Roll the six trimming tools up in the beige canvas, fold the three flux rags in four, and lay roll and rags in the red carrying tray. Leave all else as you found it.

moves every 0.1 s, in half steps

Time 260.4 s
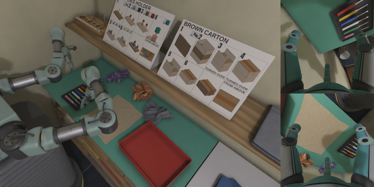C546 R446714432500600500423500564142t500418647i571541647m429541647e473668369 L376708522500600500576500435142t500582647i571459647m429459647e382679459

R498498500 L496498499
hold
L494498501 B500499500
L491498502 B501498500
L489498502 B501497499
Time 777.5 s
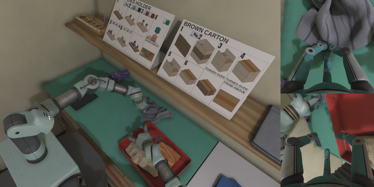C546 R512732396472554579462570439059t500462647i532519647m468518647e551689284 L525757461532592522530513405002t500508648i507496649m491495649e441676436

Lt500491496i490506494m511507494
Lt500481488i477513483m524514483
Lt500473481i468518471m535521471
Lt500471479i465519467m537522467
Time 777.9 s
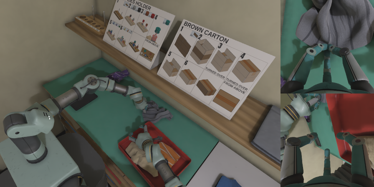C546 R512732396472554579462570439059t500462647i532519647m468518647e551689284 L525757461532592522530513405000t500506648i506497648m491494648e441676436

hold
Li466519468
Lm536522468
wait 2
L494494499
L492490500
L490484500
L488480500
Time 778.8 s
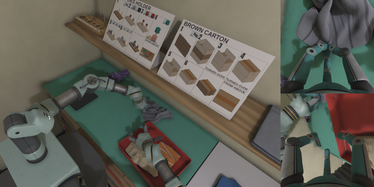C546 R512732396472554579462570439059t500462647i532519647m468518647e551689284 L524756462532592522530513405000t500506648i506497648m491494648e440675437

L486478499
L484478499
L484478499
L484478499
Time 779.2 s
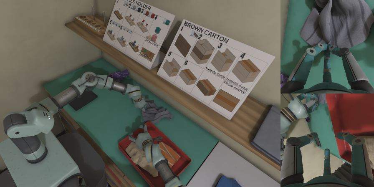C546 R512732396472554579462570439059t500462647i532519647m468518647e551689284 L523753462532592522530513405000t500506648i506497648m491494648e438672438

L486480499
L488484498
hold
hold
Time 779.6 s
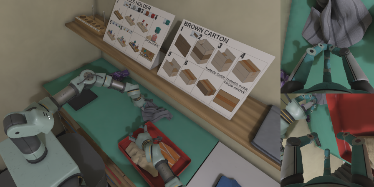C546 R512732396472554579462570439059t500462647i532519647m468518647e551689284 L521751462532592522530513405000t500506648i506497648m492494648e437670439

hold
hold
L483492503503500496500
L468486508504500493500
L446478515506500489500
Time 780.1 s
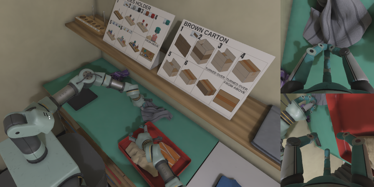C546 R512732396472554579462570439059t500462647i532519647m468518647e551689284 L520750462533591523530513406000t500506648i506497648m492494648e435669441

L429472518507498487500
L419468518505498485500
L415468515503496486500
L413470515501494486500
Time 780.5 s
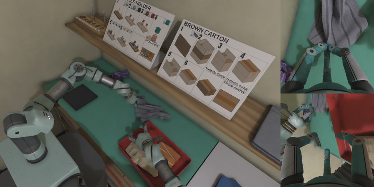C546 R512732396472554579462570439059t500462647i532519647m468518647e551689284 L508746465540588527532514406000t500506648i506497648m492494648e421663448

L414472513500492488500
L412472510498490489500
L412472508495490493500
L409474507491486494500
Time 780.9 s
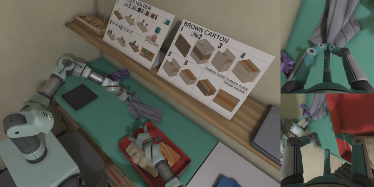C546 R512732396472554579462570439059t500462647i532519647m468518647e551689284 L494741468544585528538511408000t500506648i506497648m492494648e405660453

L405474507489484496500
L401476506486478497500e403506513
L399474505484476501500
L402476502482472500500
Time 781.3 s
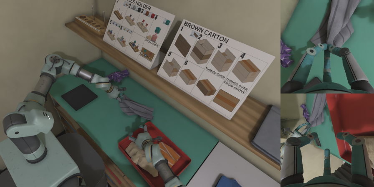C546 R512732396472554579462570439059t500462647i532519647m468518647e551690284 L479738469543586527548504412000t500506648i506497648m492494648e388659455

L409478495479470502500
L423480488479468502500
L437484479479468502500
L450486473482466500500
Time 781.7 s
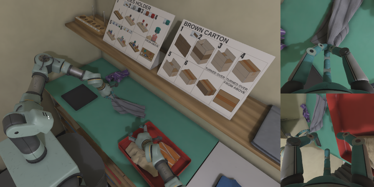C546 R512732396472554579462570439059t500462647i532519647m468518647e551689284 L465735468538590524562495422000t500506648i506498648m492494648e376658454

L459488469482464500500
L466490466482464498500
L468490467480462498500
L470490467480460498500
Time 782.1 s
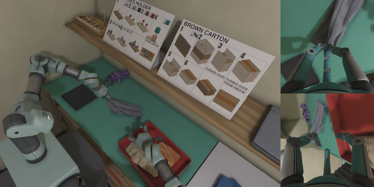C546 R512732396472554579462570439059t500462647i532519647m468518647e551689284 L459733463534592521576487437000t500506648i506498648m492494648e372658454

L472492470480458498500
L472492470480458500500
L474492470480458498500
L474492470482458498500
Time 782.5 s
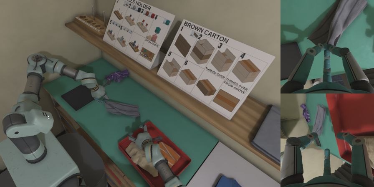C546 R512732396472554579462570439059t500462647i532519647m468518647e551689284 L455732458530594518589480458000t500506648i506498648m492494648e369659454

L476494470484458499500
L475494472484458501500
L479494473485458501500e504494499
L481494472485456503500
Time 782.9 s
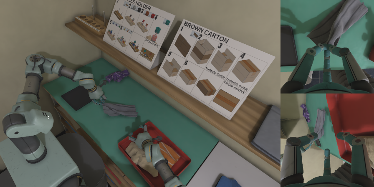C546 R512732396472554579462570439059t500462647i532519647m468518647e551690284 L451732454527595516595477479000t500506648i506498648m492494648e367659453

L486494469487458503500
L493494464487458501500
L498492461489458502500
L503494456489456502500
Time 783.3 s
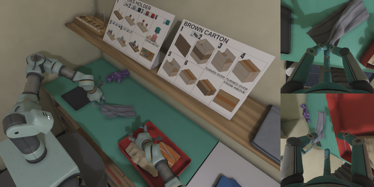C546 R512732396472554579462570439059t500462647i532519647m468518647e551690284 L449731449522596515597477504000t500506648i506498648m492494648e369658453

L510494453489456504500
L515494450489456504500
L519494449489458504500
L523494448489458504500
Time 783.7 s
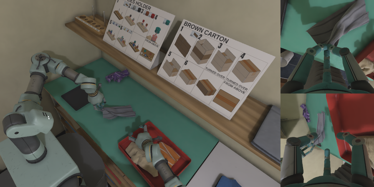C546 R512732396472554579462570439059t500462647i532519647m468518647e551690284 L451731441516598514593481532000t500506648i506498648m492494648e376657454

L525496448491458504500
L524496454491462504500
L518496463493470503500
L511496476
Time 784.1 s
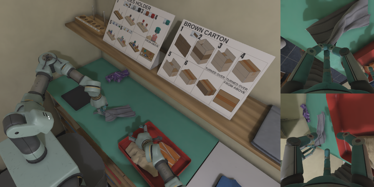C546 R512732396472554579462570439059t500462647i532519647m468518647e551690284 L455730434511599511584485552000t500506648i506498648m492494648e385656454

L505498487498492502500
hold
hold
hold
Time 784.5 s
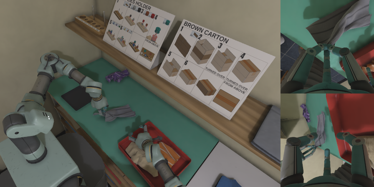C546 R512732396472554579462570439059t500462647i532519647m468518647e551690284 L455730432510599511582486556000t500506648i506498648m492494648e387656454

hold
hold
L500498500
hold
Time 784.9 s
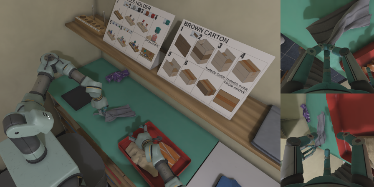C546 R512732396472554579462570439059t500462647i532519647m468518647e551690284 L456730432510599511582486555000t500506648i506498648m492494648e387656454

hold
hold
hold
hold
hold
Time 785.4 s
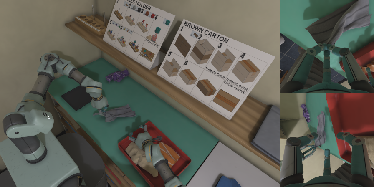C546 R512732396472554579462570439059t500462647i532519647m468518647e551690284 L456731432510599511582486555000t500506648i506498648m492494648e388656454

hold
L500496500
L501486506502498498500
L503474513
L507460524504498499500e497472493
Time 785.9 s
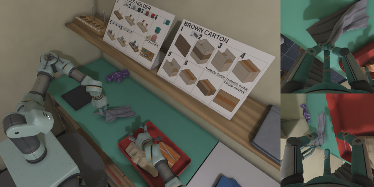C546 R512732396472554579462570439059t500462647i532519647m468518647e551690284 L456729433510599512582485556000t500506648i506498648m492494648e387656454

L510448533504496501500
L511440535506494501500
L511438535506492501500
L512442531506490501500
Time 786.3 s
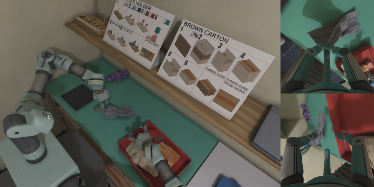C546 R512732396472554579462570439059t500462647i532519647m468518647e551690284 L458719439509598515580484558000t500506648i505498648m492494648e387650452

L511444527506488499500
L510446520506486501500
L511446517506484501500
L512446513506478501500
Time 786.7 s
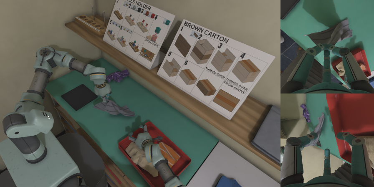C546 R512732396472554579462570439059t500462647i532519647m468518647e551690284 L460711443507598518575482564000t500506648i505498648m492494648e388645451

L514446509506472501500
L515448507506468501500
L514450503504464503500
L514456501504464503500
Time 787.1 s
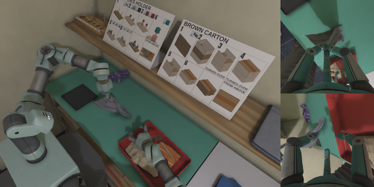C546 R512732396472554579462570439059t500462647i532519647m468518647e551690284 L462704445503598522565481574000t500506648i505497648m492494648e392639448

L515464497505464503500
L514476493506470501500
L513486486508474502500
L515494477508478502500
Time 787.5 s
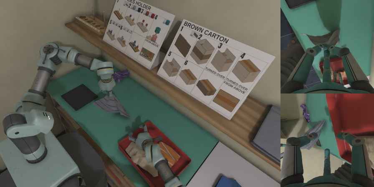C546 R512732396472554579462570439059t500462647i532519647m468518647e551690284 L465699444497597525549479585000t500506648i505497648m492494648e398636445

L519498467507482504500
L524504454507484504500
L528508443507486504500
L533514431508488502500
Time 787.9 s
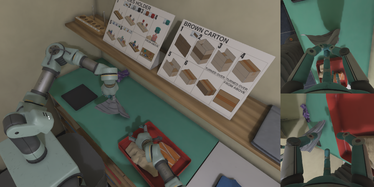C546 R512732396472554579462570439059t500462647i532519647m468518647e551690284 L469700436493596529542477588000t500506648i505497648m492494648e406634443

L532518425508488502500
L529520430508492502500
L522518443505494503500
L514512464
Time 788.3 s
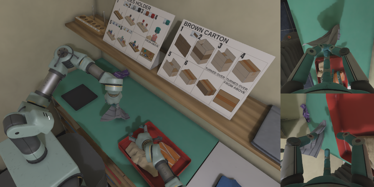C546 R512732396472554579462570439059t500462647i532519647m468518647e551690284 L474704426490594532538473589000t500506648i505497648m492494648e417634438

hold
hold
L496498499
hold
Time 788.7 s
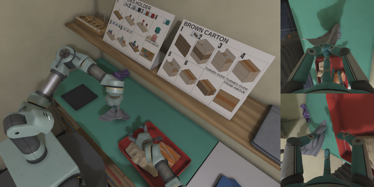C546 R512732396472554579462570439059t500462647i532519647m468518647e551690284 L475704425490594532538474589000t500506648i505497648m492494648e420634438

hold
hold
hold
hold
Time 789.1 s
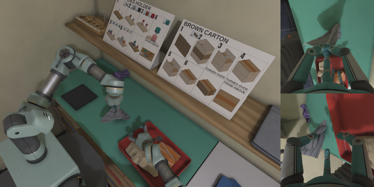C546 R512732396472554579462570439059t500462647i532519647m468518647e551690284 L475704425490594532538474589000t500506648i505497648m492494648e419634438

hold
L496498499
hold
hold
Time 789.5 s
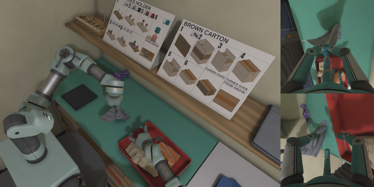C546 R512732396472554579462570439059t500462647i532519647m468518647e551690284 L474704425490594532538474589000t500506648i505497648m492494648e419634438

hold
hold
hold
hold
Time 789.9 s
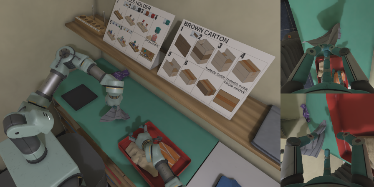C546 R512732396472554579462570439059t500462647i532519647m468518647e551690284 L474704425490594532538474589000t500506648i505497648m492494648e419634438

hold
hold
hold
hold
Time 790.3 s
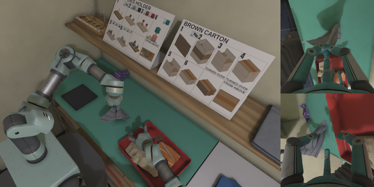C546 R512732396472554579462570439059t500462647i532519647m468518647e551690284 L474704425490594532538474589000t500506648i505497648m492494648e419634438

hold
hold
hold
hold
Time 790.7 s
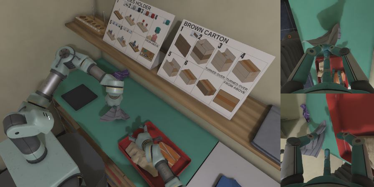C546 R512732396472554579462570439059t500462647i532519647m468518647e551690284 L474704425490594532538474589000t500506648i505497648m492494648e419634438

hold
hold
hold
hold
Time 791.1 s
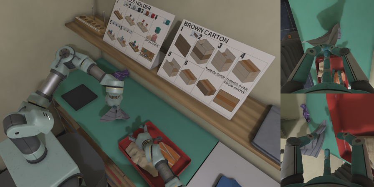C546 R512732396472554579462570439059t500462647i532519647m468518647e551690284 L474704425490594532538474589000t500506648i505497648m492494648e419634438

hold
hold
hold
hold
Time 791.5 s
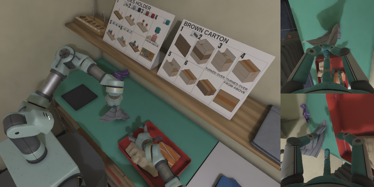C546 R512732396472554579462570439059t500462647i532519647m468518647e551690284 L474704425490594532538474589000t500506648i505497648m492494648e419634438

hold
hold
hold
hold
hold
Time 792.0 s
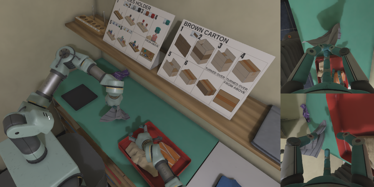C546 R512732396472554579462570439059t500462647i532519647m468518647e551690284 L474704425490594532538474589000t500506648i505497648m492494648e419634438

hold
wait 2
R496496499499500506500e501492506 L498492502
R494492499496502511500t500499500i501501499m498501499e500490508 L498486502
R494490499494504521500e501488506 L497478504
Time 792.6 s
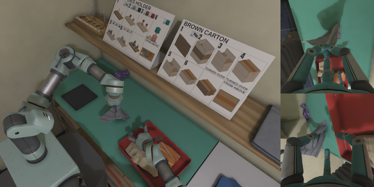C546 R512732396471554579460568438059t500462647i532519647m468519647e551689284 L475704425490594532538474589000t500506648i505497648m492494648e419634437

R494486501490506529500t500498500i502501500m498501500e503486507 L497472504
R494484501489508532500 L499470506
R492484500487508534500 L499468506
R492484500486508536500 L499466506
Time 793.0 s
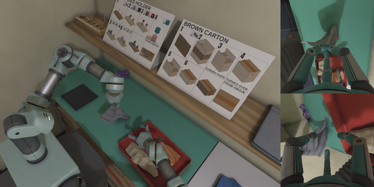C546 R511730396464553577447557437063t500460647i534520647m466520647e552687284 L475699426490594532538474589000t500506648i505497648m492494648e418632436

R492484500486508536500t500499500i501500500m499501500 L499466504
R492484498488508536500 L499466504
R492484498488508536500t500498500i502501500 L499468504
R492484498489508534500t500499500 L499468506
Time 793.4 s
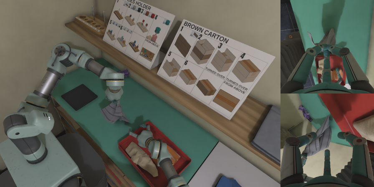C546 R510728396457550575434540436065t500459646i535520647m465520647e552688284 L475694426490594532538474589000t500506648i505497648m492494648e417629435

R492484500487508534500t500499500m499501500 L499466506
R492484500487508534500 L499466506
R492486500486508536500t500499500i501501500m498501500 L499466504
R492486498488508536500t500499500 L501466504
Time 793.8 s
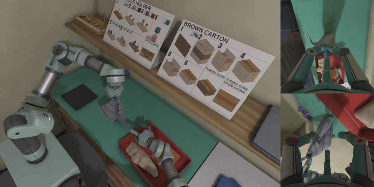C546 R509726396451547574425521437067t500458646i536521647m464521647e551691284 L475689427490594532538474589000t500506648i505497648m492494648e416626433

R494486499489508534500m499500500 L499468504
R494486499490506531500 L499472504
R494488499491504523500 L497478504
R494492499495502515500 L498486502
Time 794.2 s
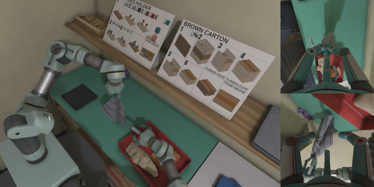C546 R509724396446542573421504439069t500458646i537521647m463521647e551693283 L476685428490594532538474589000t500506648i505497648m492494648e415624432

L498492502
hold
hold
hold
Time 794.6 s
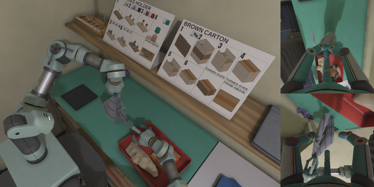C546 R509723396445541573421500439069t500458646i537521647m463521647e551694283 L476684428490594532538474589000t500506648i505497648m492494648e415623431

hold
hold
hold
hold
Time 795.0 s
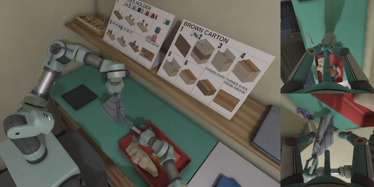C546 R508723396445541573421500439069t500458646i537521647m463521647e551694283 L476684428490594532538474589000t500506648i505497648m492494648e415623431

hold
hold
hold
hold
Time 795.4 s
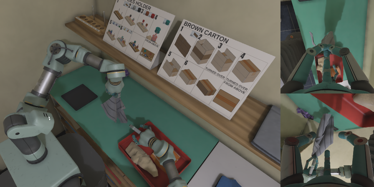C546 R508724396445541573421500439069t500458646i537521647m463521647e551694283 L476684428490594532538474589000t500506648i505497648m492494648e415623431

hold
hold
hold
hold
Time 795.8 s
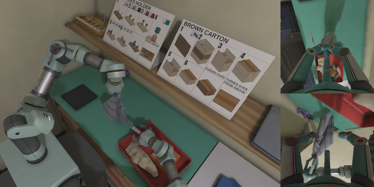C546 R508724396445541573421500439069t500458646i537521647m463521647e551694283 L476684428490594532538474589000t500506648i505497648m492494648e415623431

hold
hold
hold
hold
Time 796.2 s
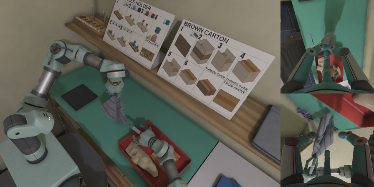C546 R508724396445541573421500439069t500458646i537521647m463521647e551694283 L476684428490594532538474589000t500506648i505497648m492494648e415623431

hold
hold
hold
L496498501504502501500
L495498505510506502500
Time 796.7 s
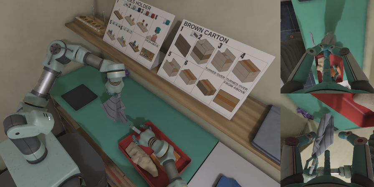C546 R508724396445541573421500439069t500458646i537521647m463521647e551694283 L476684428490594533538473589000t500506648i505497648m492494648e415623431

L494498509515510505500
L493498513519514508500
L493500515522514511500
L490500516522516511500
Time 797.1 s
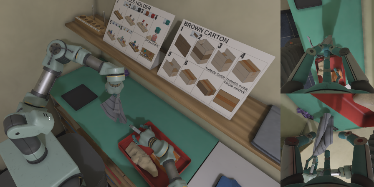C546 R508724396445541573421500439069t500458646i537521647m463521647e551694283 L475684431489590542545467583000t500506648i505497648m492493648e416621429

L490500516524516511500
L490500516524516511500
L490500516524516511500
L493500515522516511500
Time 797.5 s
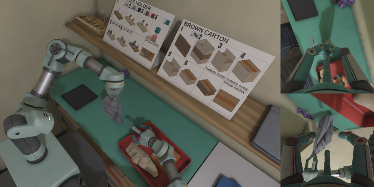C546 R508724396445541573421500439069t500458646i537521647m463521647e551694283 L474684434487583555554459574000t500506647i505497648m492493648e418618426

L493500515522516511500
L492500517523516509500
L490500516525516509500
L490500516524516511500
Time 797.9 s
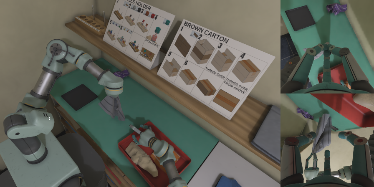C546 R509724396445541573421500439069t500458646i537521647m463521647e551694283 L474685437488574566563454563000t500506647i505497648m492493648e419616423

L490500516524516511500
L490500516522516511500
L490500516522516511500
L490500516522516511500
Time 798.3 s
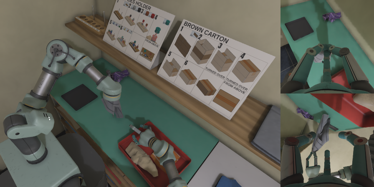C546 R509724396445541573421500439069t500458646i537521647m463521647e551694283 L473685440490564576571451550000t500506647i505497648m492493648e420615420

L490500516524516511500
L490502516524516511500
L490502516525516509500
L490500516523516509500
